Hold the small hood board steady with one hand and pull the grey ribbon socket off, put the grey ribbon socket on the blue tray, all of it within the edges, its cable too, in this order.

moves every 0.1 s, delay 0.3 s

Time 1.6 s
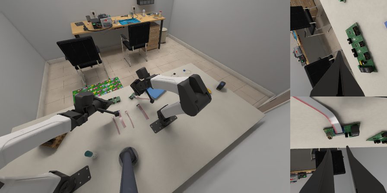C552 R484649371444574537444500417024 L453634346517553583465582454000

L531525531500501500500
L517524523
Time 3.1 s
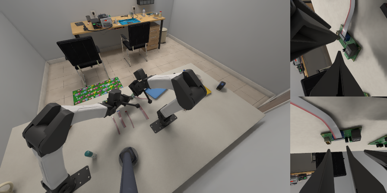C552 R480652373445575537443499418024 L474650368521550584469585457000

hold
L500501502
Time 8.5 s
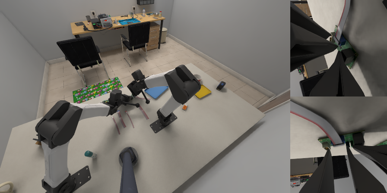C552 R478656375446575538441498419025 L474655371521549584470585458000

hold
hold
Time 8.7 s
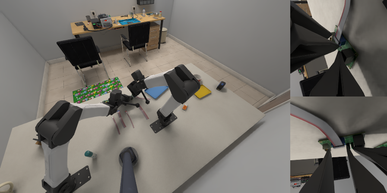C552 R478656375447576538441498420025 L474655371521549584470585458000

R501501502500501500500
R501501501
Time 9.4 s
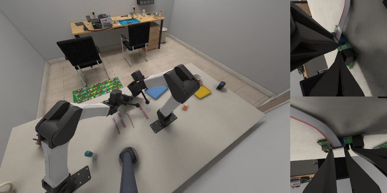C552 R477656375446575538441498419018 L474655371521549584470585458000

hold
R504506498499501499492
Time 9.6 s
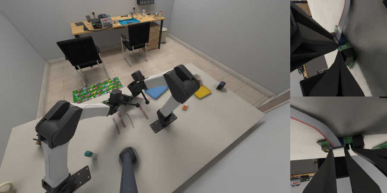C552 R477656375445575538441498419018 L474655371521549584470585458000

hold
hold
hold
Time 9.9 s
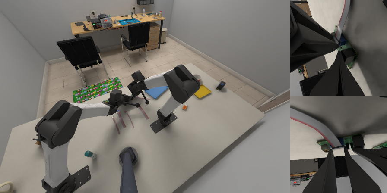C552 R477656375445574538441498419018 L474655371521549584470585458000

R505506497
hold
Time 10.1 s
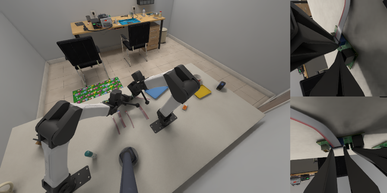C552 R477656375445574539441498420016 L474655371521549584470585458000

hold
R499499501502500499500 L477585453472502517500
R494492506507500501500 L465621425458503524500
R490485511512501501500 L452644403448503530500
R486479515514501503500 L443658387442504534500
R485476517509499509500 L441661383440504535500
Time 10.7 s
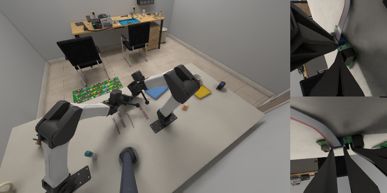C552 R477656375445574540441499419016 L475656370521551584468585457000

R484474518502498515500 L441660384
R483474517497497519500 L441659384
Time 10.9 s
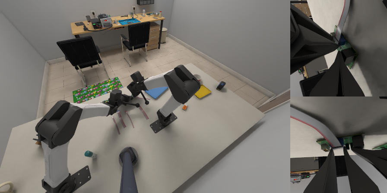C552 R476656375448574543441504420016 L475657370521551583468584456000

R484475517497497518500
R483474518506499512500
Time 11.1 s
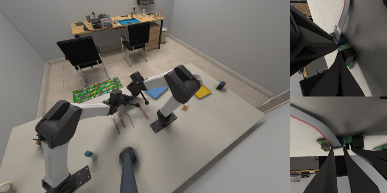C552 R477656375445573540441499419016 L474657370521552583468584456000

R482474518516500505500
R483473519522502500500
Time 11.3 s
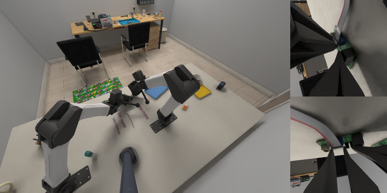C552 R477656375441573535441491420016 L475657369521552583467584456000

R482473520523502500500
R482473520515500507500
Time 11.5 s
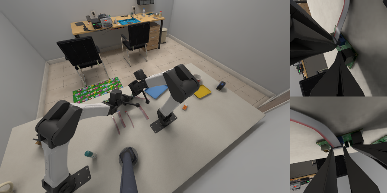C552 R477656375440573534442489419016 L475657370521552583468584456000

R482473520505499514500
R482474518498497519500
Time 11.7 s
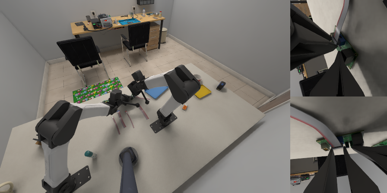C552 R476655375446573542441502419016 L474657370521552583468584456000

R482475518497497519500
R482475518506498512500
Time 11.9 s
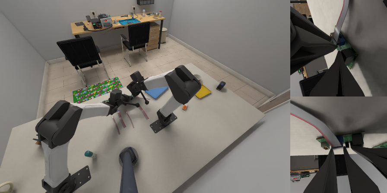C552 R477655375445573540441500420016 L474657370521552583468584456000

R482477518516500504500
R488483514519502497500
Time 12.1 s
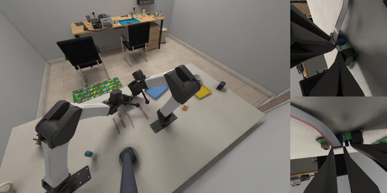C552 R477655375441572535441491420016 L474657370521552583468584456000

R492489508517503494500 L444654388443504533500
R497496503508501497500 L454634409452503528500
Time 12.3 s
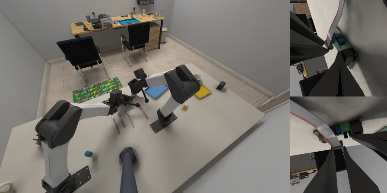C552 R474651378437567539442493419016 L474657370521552583468584456000

R501502499499499501500 L467610432463502522500
R503505496494498502500 L477583452473501516500
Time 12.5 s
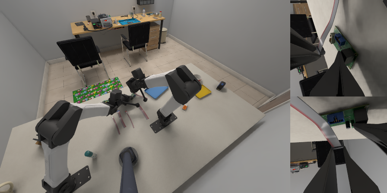C552 R472648380440564548441505420016 L474657370521552583468584456000

R504507495493499501500 L484559471481500511500
L486555474483501510500
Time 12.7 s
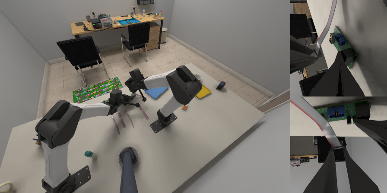C552 R472648380441564549440506420016 L475656370521551583468584456000

R502503498497500500500
R500501499
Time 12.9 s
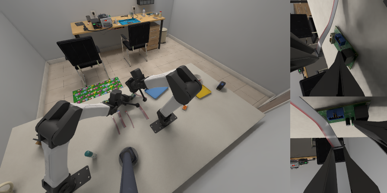C552 R472649379439565545441501419016 L475655371521549584470585458000

L489556472482501511500
L487556473
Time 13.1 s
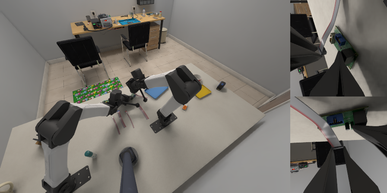C552 R473650379439566544441500419016 L474655371521549585470586458000

hold
R501498501 L488554474483501510500
R505484502498501501500 L492540481487501508500
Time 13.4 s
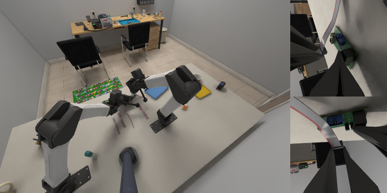C552 R473650379439566544441500419016 L474655371521549584470586458000

R511468504496505502500 L495525489492501505500
R521455509491515501500 L499511494496501503500
R529454513485526499500 L501497497499501501500
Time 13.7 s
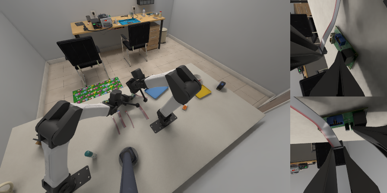C552 R474649379440567543441499419016 L474655371521549585470586458000

R534463514481534498500 L498486497499500501500
R536473513481538497500 L499474491
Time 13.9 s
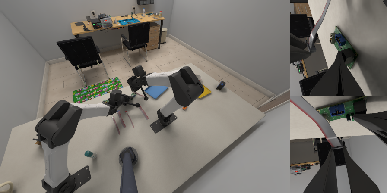C552 R477641380442568544435495424016 L475654371522549585470586458000

R536482512484540495500 L495464481
R537487513486542494500 L492459469
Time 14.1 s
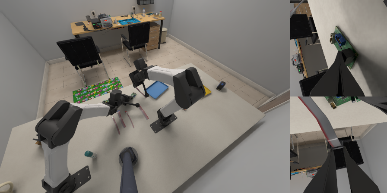C552 R483634383453575547421488441016 L474654371521549584470585457000

R536490514490543494500 L490464459
R536493515493543493500 L490471457
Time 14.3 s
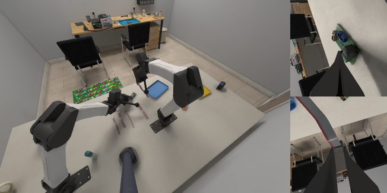C552 R490630385468581548408485464016 L473648368521550584470585457000

R537495514496543492500 L491481462
R539497515498544490500 L492487470
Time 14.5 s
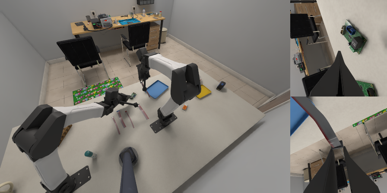C552 R497628388485586549401487493016 L472640361521549585470586458000

R541499516502543489500 L495494482
R542500517505542489500
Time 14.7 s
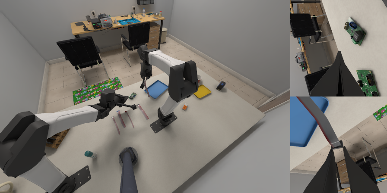C552 R502628390498588548401491513016 L471636355522548585470586459000

R540501515506536490500 L499499497500500500500
R537500514507531491500
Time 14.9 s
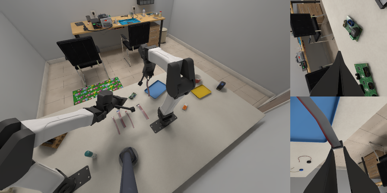C552 R509627392518588545409498541016 L469634350521549584470586458000

R533500512507525493500
R528499511507520495500
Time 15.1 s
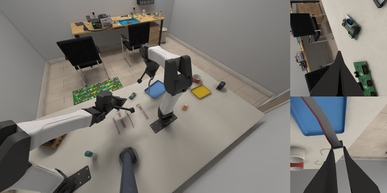C552 R519628396539583540426502567016 L469634350521549584470585458000

R518499507505512497500
hold
